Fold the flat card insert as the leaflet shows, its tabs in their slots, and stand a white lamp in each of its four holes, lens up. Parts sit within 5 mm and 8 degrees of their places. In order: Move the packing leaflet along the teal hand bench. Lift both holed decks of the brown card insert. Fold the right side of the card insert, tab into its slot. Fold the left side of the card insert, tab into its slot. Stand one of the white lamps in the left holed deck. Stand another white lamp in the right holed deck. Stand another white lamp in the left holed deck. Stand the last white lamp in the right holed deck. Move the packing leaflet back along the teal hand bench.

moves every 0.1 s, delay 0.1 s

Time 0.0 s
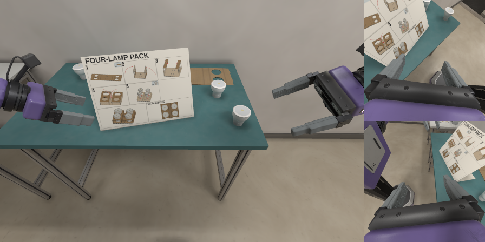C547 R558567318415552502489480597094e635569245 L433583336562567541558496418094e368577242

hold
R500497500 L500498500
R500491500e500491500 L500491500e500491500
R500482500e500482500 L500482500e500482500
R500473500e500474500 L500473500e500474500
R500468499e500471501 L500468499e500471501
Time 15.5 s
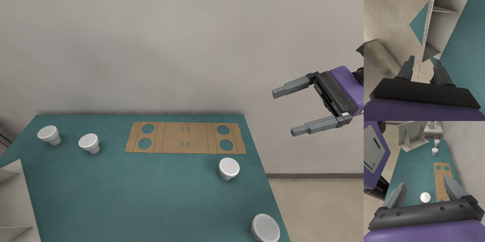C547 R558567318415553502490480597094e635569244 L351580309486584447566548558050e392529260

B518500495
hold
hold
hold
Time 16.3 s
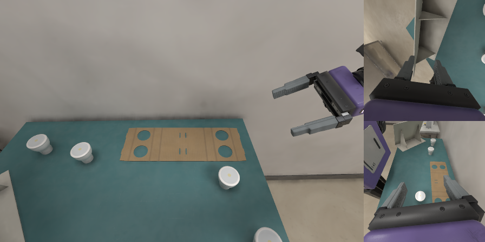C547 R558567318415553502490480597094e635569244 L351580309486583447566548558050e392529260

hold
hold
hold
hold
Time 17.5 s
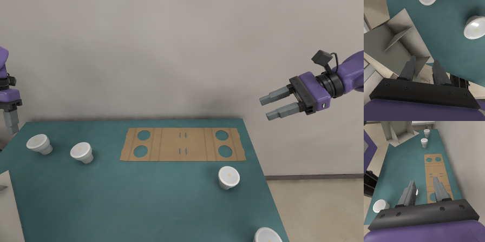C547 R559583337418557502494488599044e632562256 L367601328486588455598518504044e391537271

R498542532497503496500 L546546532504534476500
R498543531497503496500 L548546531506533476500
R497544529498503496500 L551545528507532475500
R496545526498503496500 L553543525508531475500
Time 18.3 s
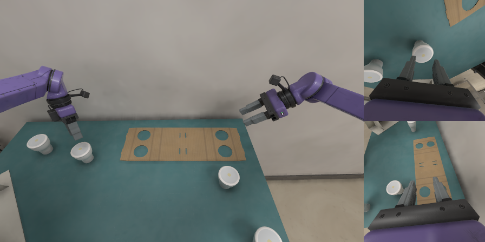C547 R556614357423564502499496600044e621562277 L403632348512595471566471431044e390555284

R492549515498501496500 L563533518515525472500
R492549513499501496500 L565530516516524472500
R492548511499501496500 L567527516518522471500
R492546509499500497500 L569524517520521471500
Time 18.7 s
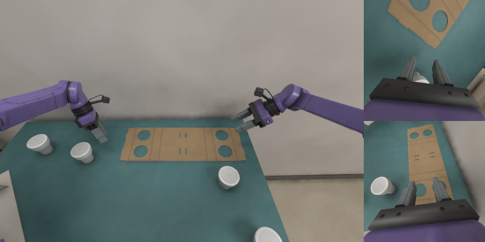C547 R554629361426567501499498600044e617566283 L422642354532593479537468413044e390562287

R492542507498500497500 L568520518522518470500
R492538505 L565515518524516471500
R493533503499500498500 L557509517524512473500
R494528501500500498500e490509510 L547505515522508477500
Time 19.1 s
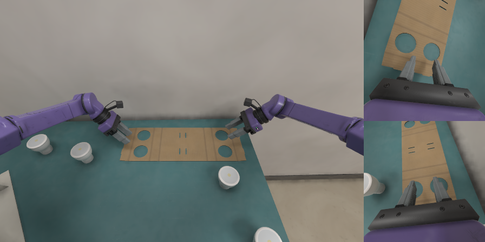C547 R551645364428570499499500600044e611573290 L447649360560579493505487401044e391575289

R496518501 L531501510515504485500
R498509500 L516500505508501492500
hold
hold
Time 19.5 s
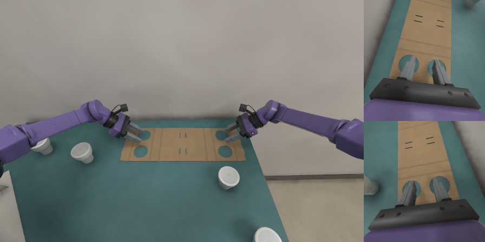C547 R550650364429571499499500600044e609574292 L455650363570571501501500400044e390580289

hold
R497511500 L502511500
R495521500 L505521499
R494527499 L506527499
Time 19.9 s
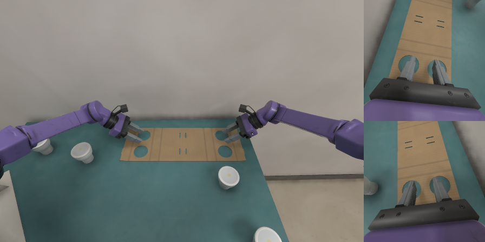C547 R549653364429571499499500600044e609576293 L455653363570571501501500400044e391581290

R495524500 L505524500
R497517500 L502517500
R498512499 L501511499
L500506500
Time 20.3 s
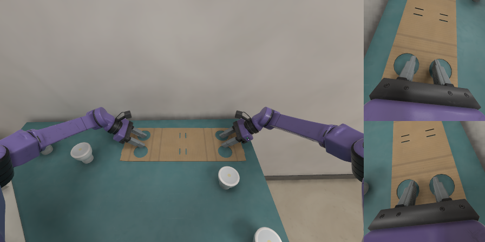C547 R548659364429571499499500600044e607580293 L456659363571571501501500400044e393585290

R500503500 L500504500
hold
hold
hold
R500502500500500500460 L500501500500500500460
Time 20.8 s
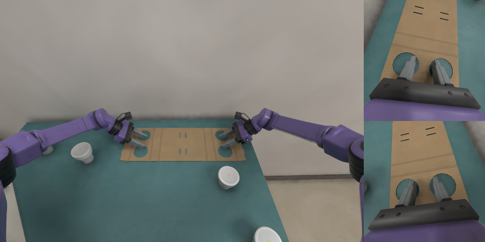C547 R548660364429570499499500600044e607580294 L456660363571571501501500400044e393585291

R500502500500500500460 L500501500500500500460
R500502500500500500460 L500501501500500500463
hold
R500499500500500497500 L500499501500500503500
R499496500500500492500 L501496501500500507500
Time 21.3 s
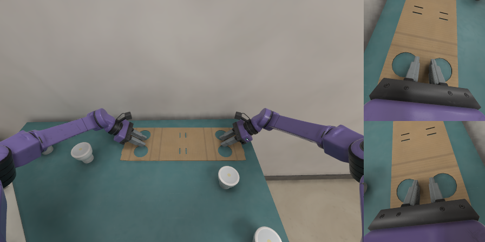C547 R548660364429570499499500600027e607580294 L456660363571571501501500400027e393585291

R498491500500500486500 L502491501500501513500
R496486499499500482500 L504486501500501518500
R495483498499500479500 L505483500500502521500
R493481498499500478500 L507481501500502523500e519464513
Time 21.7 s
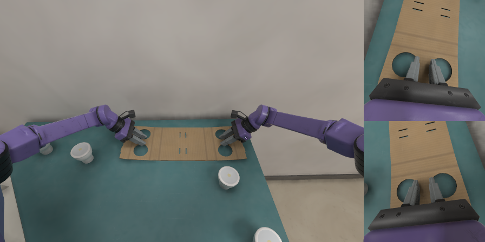C547 R547657364442581500500500600027e605571295 L457657363558581501501500400027e395577293

R491482498499500477500e472458509 L510482501500502523500e526464515
R488482498499501477500e465459510 L512483502500502523500e531464515
R486483497500501477500e459461510 L514483501500502523500
R483484497500501477500 L516484501501502523500
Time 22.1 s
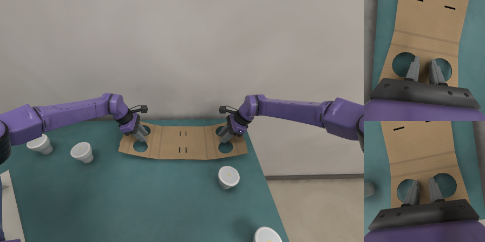C547 R545651363467594500502501600027e594556298 L459651364533595500500500400027e404564298

R482485497499501476500 L518485501501502524500
R482486498499501476500 L518486501501502524500
R483488498499501478500 L518488502501502522500
R483490499499502480500 L517490501500502520500
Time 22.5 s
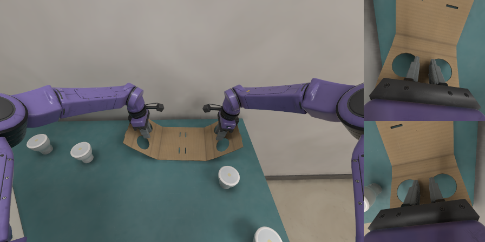C547 R540646362496600500503500600027e577547300 L464646365504600501497501400027e419555302

R488494498 L512494501500502512500
R496498498500501499500 L504499501500502501500
R505504497501501510500 L495505502499502490500
R512510497501501518500 L487511502499501482500
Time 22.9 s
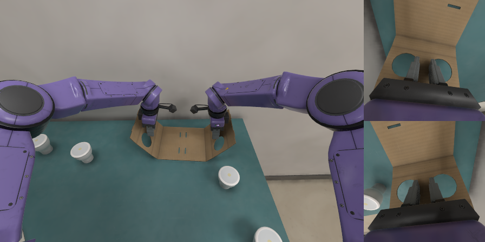C547 R538644362508600500505500600027e572546300 L466644365492600501495501400027e424554303

R516516498501501522500 L484516502498501478500
R518521498501501523500 L482521502498500477500
R515519499501500519515 L486519501498500481515
R509513499500500511500 L491514501499500489500
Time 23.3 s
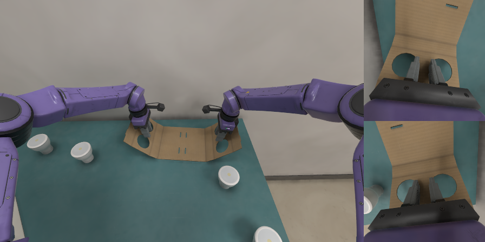C547 R543649361482598501506500600030e590553299 L461649366518598499494500400027e410563301

hold
hold
hold
R500500500
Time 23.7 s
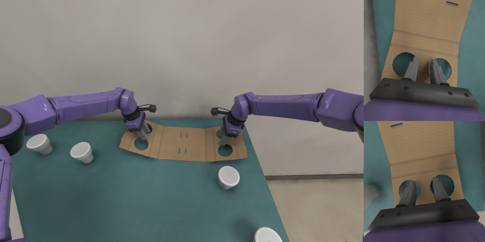C547 R544651361476597501506500600042e593554298 L459652366524597499494500400042e408564300

R502497501 L504495500500498499500
R506492500e502493497 L511487499501494498500
R510485499e506490493 L517484498501488497460
R513481498500500501500e508488491 L519487498502483496460
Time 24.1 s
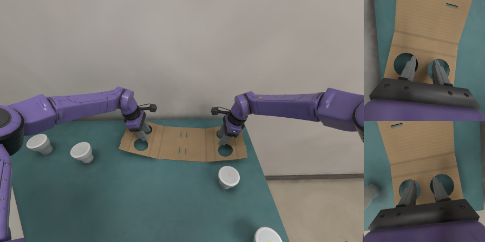C547 R545650361476597501506500600042e593552297 L462650365525597500498501400042e407563299

R516481498 L518495499502480496460
R520484499500500503500 L517499501503479495488
R523490499500500504500 L516501502503478495500
R526496498500500505500 L516501501503478495500
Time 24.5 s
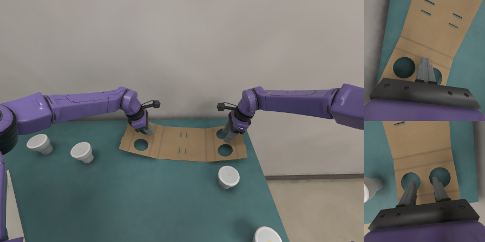C547 R551644360474597501506500600042e598550293 L468647366529595509521503402000e406561299

R527499498500500505500 L516501500503478495500
R528501498501500506500 L516501500503478495500e504491500
R528501498501500506500 L516501501503478494500e507490501
R527501498500500506500 L516500501503478494500
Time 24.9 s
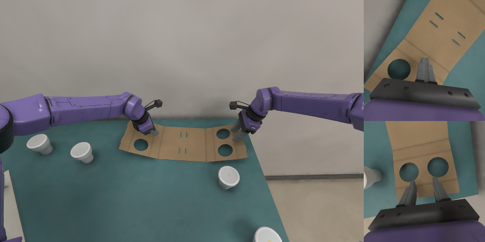C547 R559644360469595502506500600042e604552290 L472648366530593519543504410000e407560298

R527501498500500506500 L515501501503478495500
R527502498500500506500 L515500501503479495500
R527503498500500506500 L515501501502479495500
R526506498500500506500 L515501501502478495500
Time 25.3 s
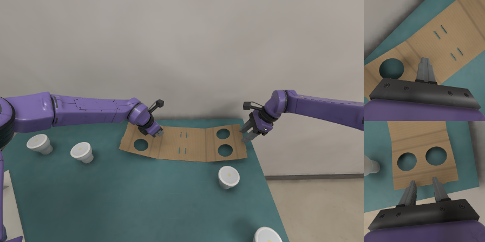C547 R568644359462593502506500600042e611556286 L478648367530591530564504424000e410555299

R523510498501500507500 L515504500502478495500
R518517499501500508500 L514508501503478495500
R513520499501500508500 L512517500503481496500
R508521499500500508500 L508526501502487497500
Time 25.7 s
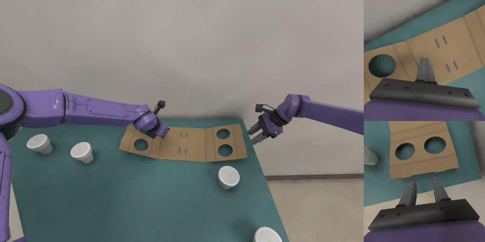C547 R576647359455589503506500600042e615561283 L483649367526588539582502442000e418551300

R505520499500501506500 L504531500501493498500e519513510
R503519500500500506500 L501529500500497499500
R502514500 L500521499
R502508500
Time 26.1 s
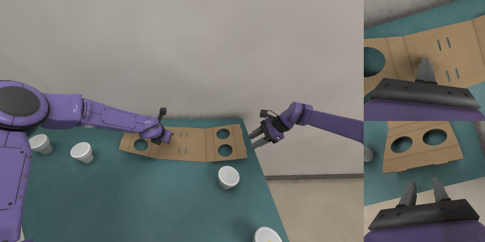C547 R579655359447585503506501600042e617569284 L485659367524587544588500452000e425554303

L499507499
hold
hold
R499501501
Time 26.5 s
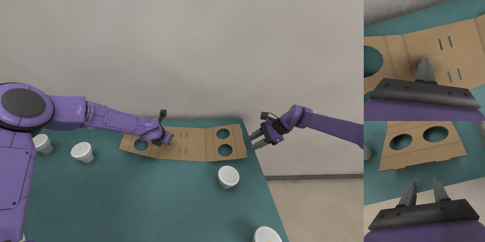C547 R579656359446584503506500600042e616569285 L485660368524586545588500452000e425555304

R495500501500501501500
R488500502500501503500
R481499504500500506500
R478499504501500509500
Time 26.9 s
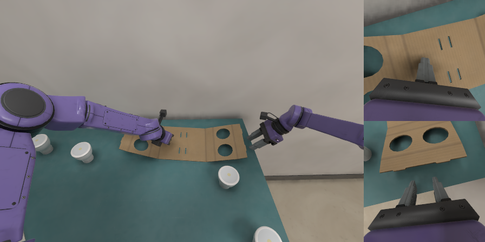C547 R577656359444583503506500600042e616570285 L485660368524586545588500452000e425555304

R478492504501500513500
R482482503501500518500
R482470503501500522500
R479462503502500523500
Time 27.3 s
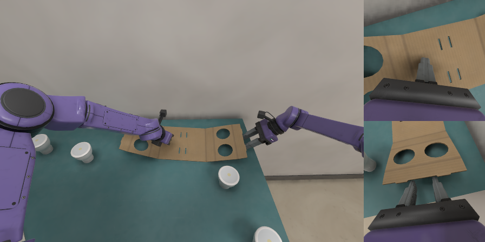C547 R570652360432573504506501600042e617573284 L485660368524586545588500452000e425555304

R470461503502500522500
R461466503502500520500e504512496 Le501503501
R455478504501500517500e500519500 Le501503501
R452493505501500513500e496525504
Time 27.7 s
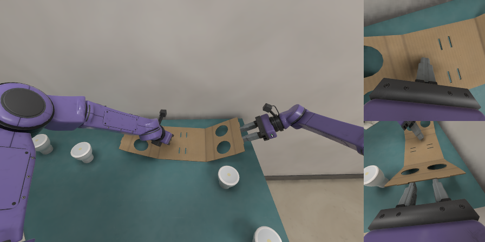C547 R559640361416554505506500600042e619577283 L485660368524586545588500452000e425555304

R453503505500500510500e493526505
R457508504500500507500e491524507
R461507503500500505500e492521505 L499507500
R465503504
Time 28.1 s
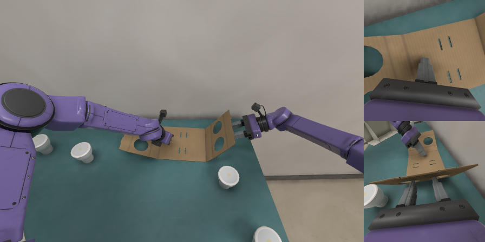C547 R546640361411545505506500600042e617584285 L485660368524586545588500452000e425555304

R467500503
R468500504
R469501504
R470503504
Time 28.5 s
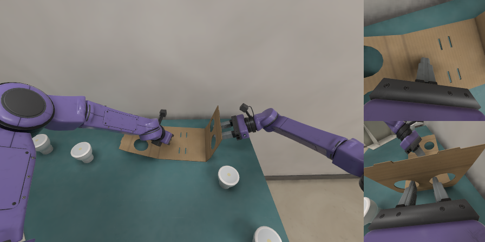C547 R533640362410543505505500600042e613587288 L485660368524586545588500452000e425555304

R476504503e492507506
R486505503e495511502
R495506502e499510498
Re500504499
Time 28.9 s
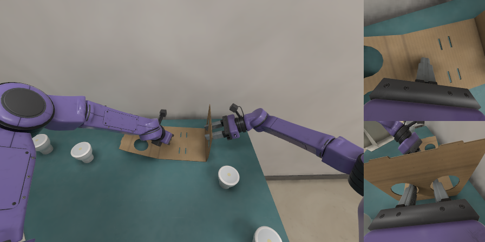C547 R526641363410542505505500600042e611590290 L485660368524586545588500452000e425555304

hold
hold
R499501502500500500488
hold
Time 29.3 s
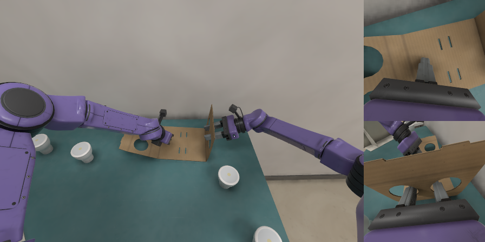C547 R526642363410542505506500600041e611590290 L485659368524586545588500452000e425555304

hold
hold
R498501502499500496493
R495502502499500490500
R493503502499500483500
